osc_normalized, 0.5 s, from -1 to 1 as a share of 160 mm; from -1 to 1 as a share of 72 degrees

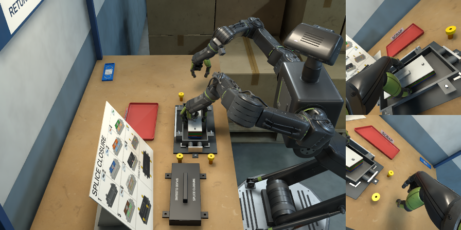R 429 -264 108, 0 0 -100, 100 1 0, 23, tips 15 20 124, 15 73 126, 6 43 74, -10 40 66, -22 39 59. L 458 -4 51, 0 0 -100, -100 0 0, 56, tips 15 -11 125, 23 -82 126, 6 -82 125, -10 -41 66, -22 -39 60. Base. Camera 490 1133 996, 4 -78 -63, -100 -3 -2

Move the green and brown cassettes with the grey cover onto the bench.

[0.000, 0.000, 0.000, 0.000, 0.000, 0.000, 0.52, 0.000, 0.000, 0.000, 0.000, 0.000, 0.000, 0.000, 0.000, 0.000, 0.000, 0.000, 0.000, 0.000, 0.000, 0.000, 0.000, 0.000, 0.000, 0.000, 0.000, 0.000, 0.25, 0.013, -0.139, -0.025, -0.006, 0.065, -0.007, 0.000, 0.063, -0.012, 0.000, 0.001, -0.016, 0.005, 0.002, -0.015, 0.000, 0.000, 0.000]
